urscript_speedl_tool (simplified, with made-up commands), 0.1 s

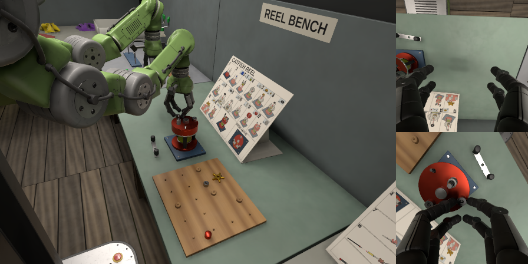R -45 456 779, 0 100 0, -96 0 27, 18, tips 18 -17 147, 18 17 147, -18 8 144, -18 -9 144. L -162 385 949, 0 100 0, -43 0 90, 108, tips 18 62 147, 18 -62 146, -18 -62 147, -18 62 147. Base. Camera 588, 3 57 82, 100 -6 0

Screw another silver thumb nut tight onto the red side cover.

right: speedl(in_tool([0.008, 0.040, 0.000, 0.00, 0.00, -2.20]), a=5)
right: rq_move(216)
right: set_thumb([0.000, 0.000, 0.000])
right: set_index([0.000, 0.000, 0.000])
right: set_middle([0.000, 0.028, 0.010])
right: set_ring([0.000, -0.022, 0.010])
left: speedl(in_tool([0.000, 0.000, 0.000, 0.00, 0.00, 0.00]), a=5)
left: rq_move(36)
left: set_thumb([0.000, 0.000, 0.000])
left: set_index([0.000, 0.000, 0.000])
left: set_middle([0.000, 0.000, 0.000])
left: set_ring([0.000, 0.000, 0.000])
set_base([0.000, 0.000, 0.00])
